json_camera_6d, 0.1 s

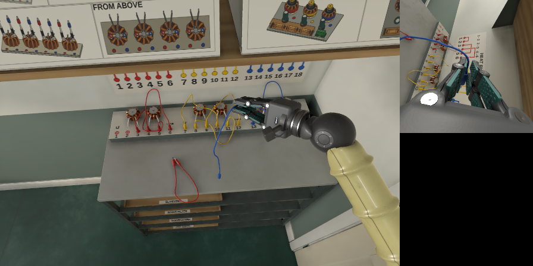R 117 -75 653, -69 -33 64, 3 -90 -43, 11. Base. Camera 965, -3 -54 -84
{"arm": {"position": [0.117, -0.075, 0.653], "rotation": [-0.718, 0.282, -0.636, 0.028, -0.902, -0.432], "gripper": 0.011}, "base": [0.000, 0.000, 0.000]}

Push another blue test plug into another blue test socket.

{"arm": {"position": [0.169, -0.060, 0.662], "rotation": [-0.631, 0.180, -0.755, 0.186, -0.909, -0.372], "gripper": 0.007}, "base": [0.000, 0.000, 0.000]}
